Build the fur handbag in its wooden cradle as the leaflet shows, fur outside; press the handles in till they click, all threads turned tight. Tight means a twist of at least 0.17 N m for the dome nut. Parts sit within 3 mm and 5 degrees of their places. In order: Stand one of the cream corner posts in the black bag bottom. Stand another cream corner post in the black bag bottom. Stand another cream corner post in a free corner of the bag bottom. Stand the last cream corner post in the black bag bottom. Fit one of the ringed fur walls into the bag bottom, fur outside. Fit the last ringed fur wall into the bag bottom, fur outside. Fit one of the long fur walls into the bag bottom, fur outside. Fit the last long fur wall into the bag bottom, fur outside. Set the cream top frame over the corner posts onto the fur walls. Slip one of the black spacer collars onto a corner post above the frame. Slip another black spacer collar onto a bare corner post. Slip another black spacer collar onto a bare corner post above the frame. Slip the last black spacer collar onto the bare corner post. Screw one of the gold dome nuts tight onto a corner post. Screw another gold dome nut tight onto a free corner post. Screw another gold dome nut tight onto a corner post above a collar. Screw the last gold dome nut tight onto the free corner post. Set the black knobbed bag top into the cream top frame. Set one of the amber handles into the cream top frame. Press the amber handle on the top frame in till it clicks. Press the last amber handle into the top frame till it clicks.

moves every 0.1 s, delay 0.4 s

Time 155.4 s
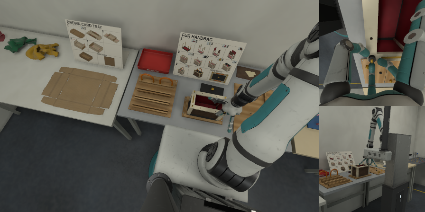C566 R594702326500600500593500536028t500478632i613464629m513518632r487518632l395466636e578543299

R501479499
R504475499
R515480499
R528489499500499500500
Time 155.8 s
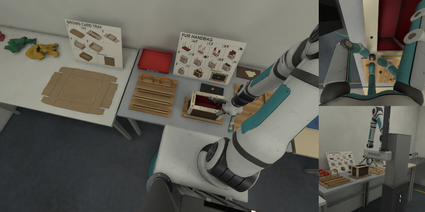C566 R594700325500600500593500536028t500478632i613464629m513518632r487518632l395466636e577542298

R544497500
R555503499
R561509499
R562514499500500499500
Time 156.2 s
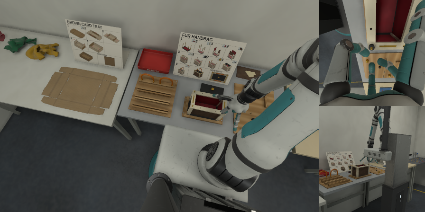C566 R599692325500600500593500536028t500478632i613464629m513518632r487518632l395466636e574536291

R560520499
R557525499
R553532499
R547538499
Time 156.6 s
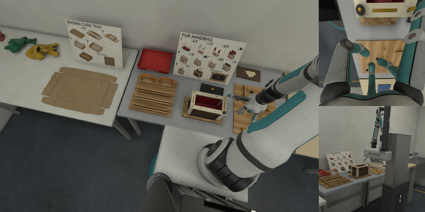C566 R622694325499600500593501537028t500478632i613464629m513518632r487518632l395466636e585541290

R535541499
R522540499l495498496
R510531500
R502519500
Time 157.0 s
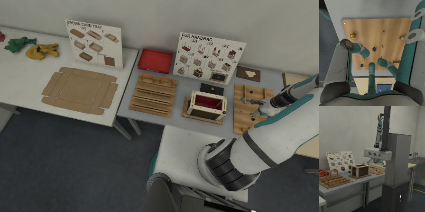C566 R646706325499600500593501537028t500478632i613464629m513518632r487518632l395466636e602554293

R499508500l496499497
Rl496499496
hold
R499499499l497499497
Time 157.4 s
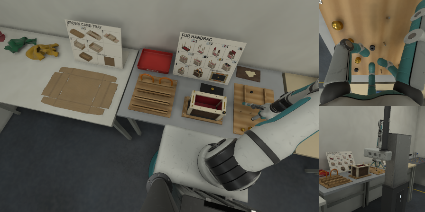C566 R655722324499600500593501537028t500478632i613464629m513518632r487518632l392465634e613570296

hold
hold
hold
R498499500
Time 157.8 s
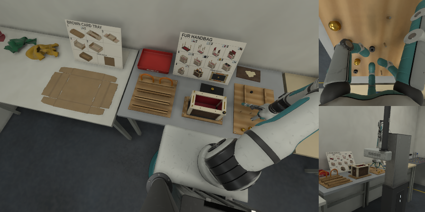C566 R655723324500600500593500537028t500478632i613464629m513518632r487518632l388464630e614571297

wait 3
R499504499
R499511499
R499518500
R499522500
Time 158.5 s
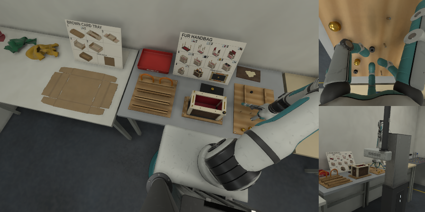C566 R655723325500600500593500537028t500478632i613464629m513518632r487518632l387463629e614571297

R499519500
R499512499
R499505499
hold
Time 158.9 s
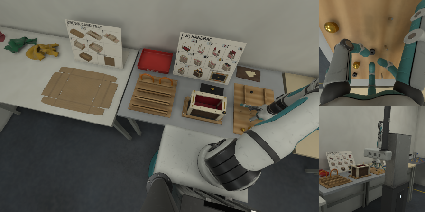C566 R655728325500600500593500537028t500478632i613464629m513518632r487518632l387463629e615575298

hold
Rt500501500m499499500r501499500
Rt500505500m497497500r503496500
hold
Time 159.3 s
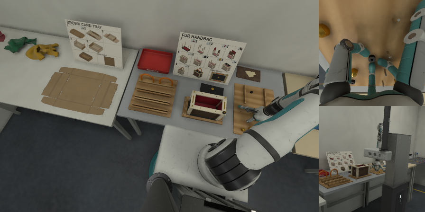C566 R655734325500600500593500537028t500478632i613464629m513518632r487518632l387463629e617580299

Rt500504500m498497500r503496500
Rt500504500m498496500r503496500
Rt500504500m498496500r503496500
Rt500504500m497496500r503496500
Rt500500499m499500500r500499500
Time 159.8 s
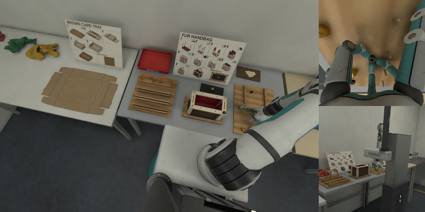C566 R655734325500600500593500537020t500482632i613464629m511516632r490514632l387463629e617580300

Rt500502498i499500501m499499498r501498498l502501502
Rt500503497i495501504m499498497r501498497l506502505
Rt500504498i493502506m498497498r502497498
Ri494502505r502498498l506502505
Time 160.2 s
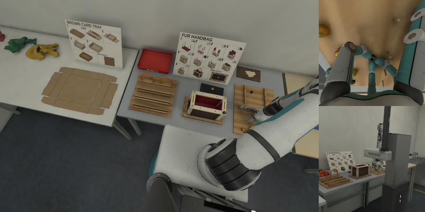C566 R655734325500600500593500537014t500485633i613464629m509513633r492511633l387463629e617580300

Ri494502505l506502505
Ri494502505l506502505
Ri494502505l506502505
R500499500
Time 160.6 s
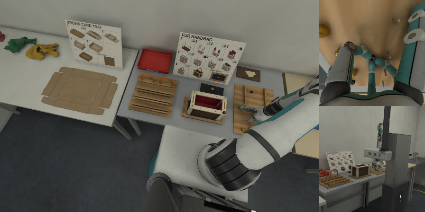C566 R655734325500600500593500537013t500485632i608465633m509513632r492511632l392465633e617580300

R500495500i496501503l506502505
R499489499
R498480499l503501502
R496473501l499500499
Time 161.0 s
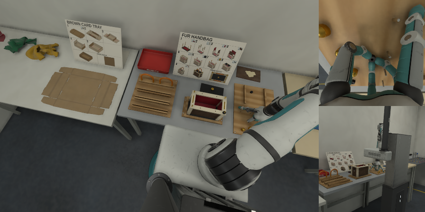C566 R655734325500600500593500537013t500486632i606466636m509513632r492511632l395466636e617580300

R487471505
R477471509500499499500
R467470514500498499500
R459468517500498500500
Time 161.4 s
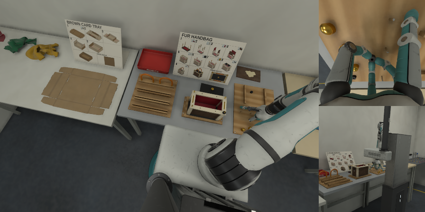C566 R654728325500600500593500537013t500486632i601467640m509513632r492511632l401468640e615576299

R455467518500498501500
R454468519500498501500
R454469519500497500500
R453471520500497500500
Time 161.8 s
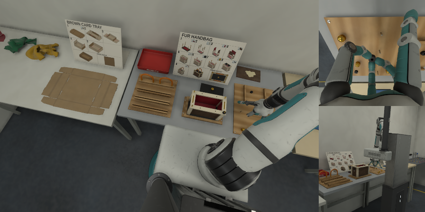C566 R643715330501600500592499538013t500486632i600467640m509513632r492511632l402468641e607564299

R452472520500498501500
R454475519500498501500
R459480517500498501500
R466487514500498501500
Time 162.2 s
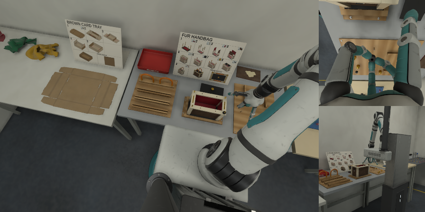C566 R624701339502600500591498542013t500486632i600467640m509512632r492511632l402468641e592551301

R478495510
R488501505
R495501501
R499500499
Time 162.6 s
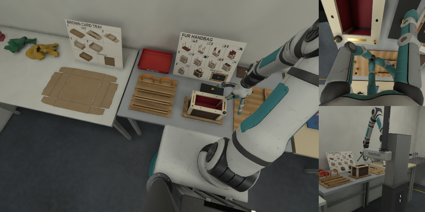C566 R605691347502600500590499544013t500486632i600467640m509512632r492511632l402468641e578543300

hold
hold
hold
hold
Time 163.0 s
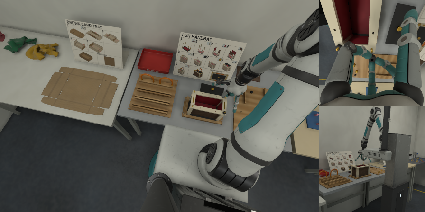C566 R600691350501600500589499545013t500486632i600467640m509513632r492511632l402468641e574543301

R502499499
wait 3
R500505499
R500510498
R500511498
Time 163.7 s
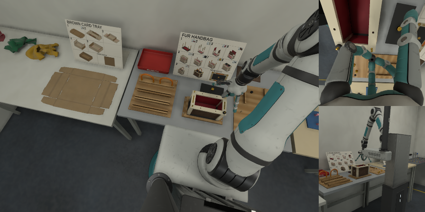C566 R600691350501600500589499545013t500486632i600467640m509513632r492511632l402468641e574543301

R501508499
R500507499
R500506499
R500506499
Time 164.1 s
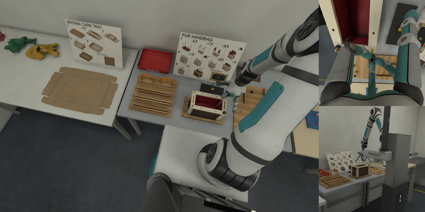C566 R600694350501600500589499545013t500486632i600467640m509513632r492511632l402468641e575544303

R500505499
hold
hold
hold
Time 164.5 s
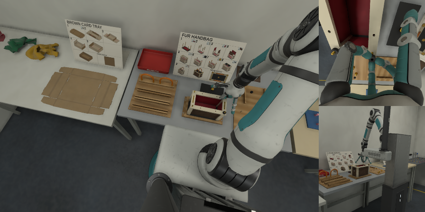C566 R600698350501600500589499545013t500486632i600467640m509513632r492511632l402468641e576546305

R501502499
R501505499
R501507499
R501506499
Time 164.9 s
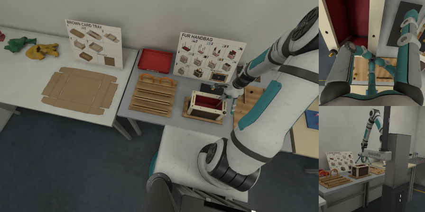C566 R600699350501600500589499545013t500486632i600467640m509512632r492511632l402468641e577547306

hold
Rt500502498r501499499l497499498
Rt500501500i501500500m499499500r501500500l499500499
Rt500499500m500501500r500501500l499500500
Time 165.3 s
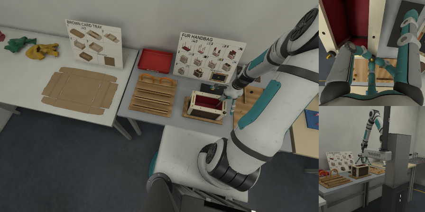C566 R600701350501600500589499545013t500485632i600467640m509512632r492511632l402468641e578548307

R500500498l501500500
Rm501501500r499501500l501500501
Rt500499500i499500501m501501500r499501500
Rt500497500i501500500m502503500r498503500l497499498
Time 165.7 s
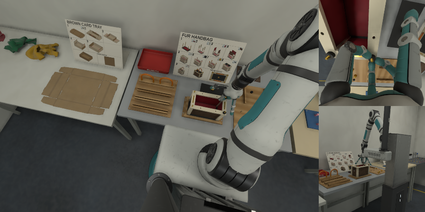C566 R600702350501600500589499545014t500485633i600467640m509513633r492511633l401468641e578549308

Rt500493500i504499497m503505500r496505500l493497495
Rt500494500i507498495m503504500l491497493
Rt500497500i505498496m501502500l488496490
Ri509497492l491497493
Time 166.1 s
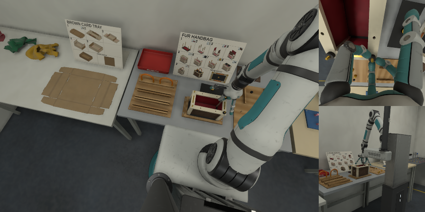C566 R600702349501600500589499545017t500483633i601467639m510514633r491513633l404469642e578549308

Ri506498495
Ri506498494
Rl495498496
hold
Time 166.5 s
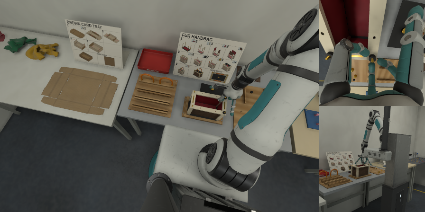C566 R600702349501600500589499545028t500478633i606466636m513518633r488517633l396466637e578549308

R500498499i504499496l497499497
R500493499i504499496
R500487499
R501480499l498499498
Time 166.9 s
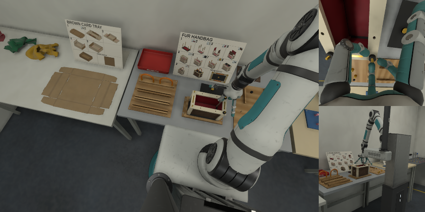C566 R600702349501600500589499545028t500478633i610465632m513518633r487517633l389464631e578549308

R502476500
R509482503500499500500
R518492507500498500500l499500499
R531501512500497500500
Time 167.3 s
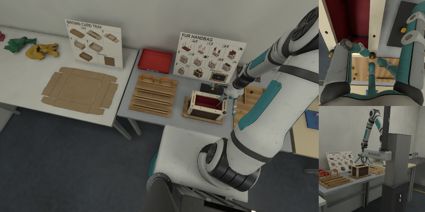C566 R600698349501600500589499545028t500478633i610465632m513518633r487517633l389464631e577547306

R540508516500496500500
R547514519500496500500
R551517520500495500500l498499498
R552519520500495500500
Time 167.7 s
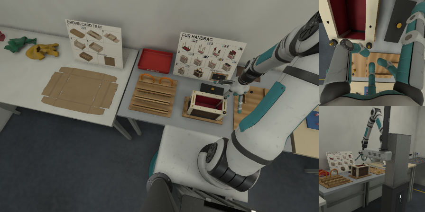C566 R606692352501600500588499547028t500478633i609465632m513518633r487517633l388463630e577544303

R551521520501495500500
R549522520501495500500l499500499
R549523520501495499500
R549525520501496499500
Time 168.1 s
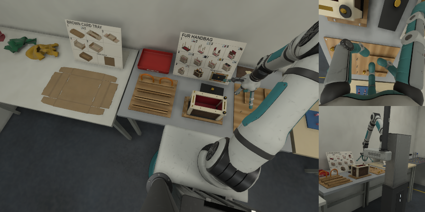C566 R627699360500600500585500553028t500478633i609465632m513518633r487517633l388464630e588555308

R546526519500496499500
R539526516500496499500
R530523513501497499500
R519517508
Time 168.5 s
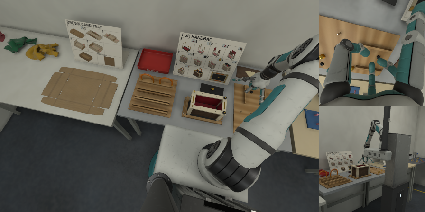C566 R649709369500600500581500559028t500478633i609465632m513518633r487517633l388464630e600572314

R509511503
R502506501
hold
hold
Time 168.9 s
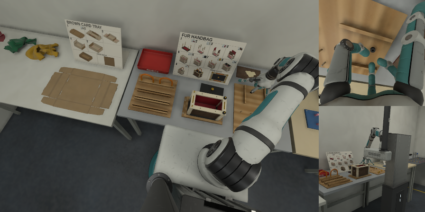C567 R665721375499600500577501563028t500478633i609465632m513518633r487517633l389464631e608594316

hold
R499499499500499500500
hold
R499502499500500500500
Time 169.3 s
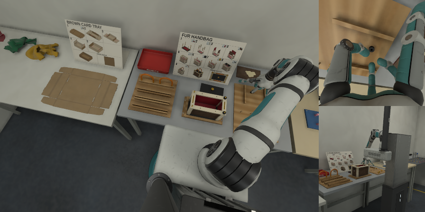C566 R666723376500600500578500563028t500478633i609465632m513518633r487517633l389464631e609599317

R499507499
R499514499
R499520499
R498521499
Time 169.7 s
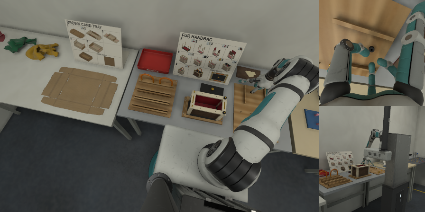C566 R666723376500600500577500564028t500478633i609465632m513518633r487517633l389464631e609599317

R499515499
R499508499
hold
R499500499
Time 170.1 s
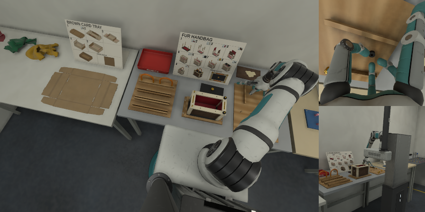C566 R666731376500600500577500564028t500478633i609465632m513518633r487517633l389464631e610605317

Rt500502500m499499500r501499500
Rt500505500m497496500r503496500
Rt500505500
Rt500505500m497496500r503496500
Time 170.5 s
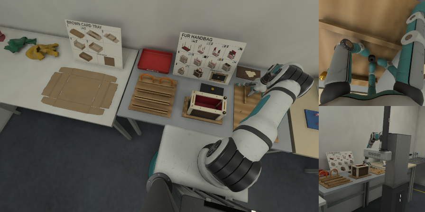C566 R666734376500600500577500564027t500478633i609465632m513518633r487517633l389464631e610609318

Rt500505500m497496500r503496500
Rt500505500m497496500r503496500
Rt500500499m497496500r501498500
Rt500502498i503499497m499498498r501498498l499500499
Rt500504497i500499500m498498497r502497497l502501502
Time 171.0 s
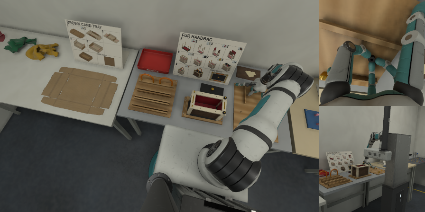C566 R666734376500600500577500564017t500484633i609465632m510514633r490513633l389464631e610609318

Ri497501502m499498497r502498497l505502504
Ri496501503l506502505
Rt500503498i495502504l505502504
Ri494502505l506502505
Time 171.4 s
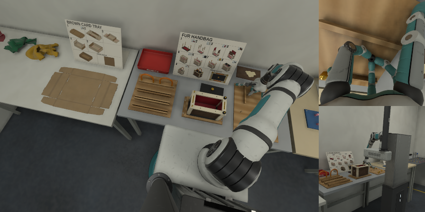C566 R666734376500600500577500564014t500485633i609465633m508512633r491512633l389464631e610609318

hold
Ri494502505l506502504
R499499499i496501503l504501503
R499494499
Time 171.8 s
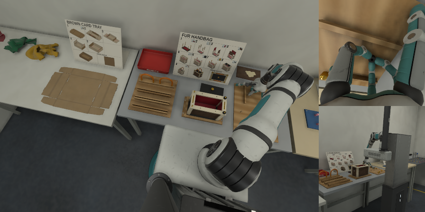C566 R666734376500600500577500564013t500486633i607465635m509512632r491512632l393466635e610609318

R499488499m498498498l505501504
R495478499
R489470498500499500500l502500501
R475468496500498500500l499500499
